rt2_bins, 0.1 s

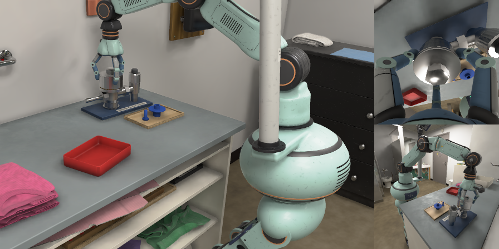R 621 117 135, -1 1 -100, -80 -60 0, 83, tips 0 -49 146, 44 25 147, -43 24 147. Base. Camera -522 1157 607, 55 -74 -39, -79 -61 7

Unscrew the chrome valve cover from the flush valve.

0 128 128 128 129 127 170 132 128 128 128 128 128 128 128 128 128 128 128 128
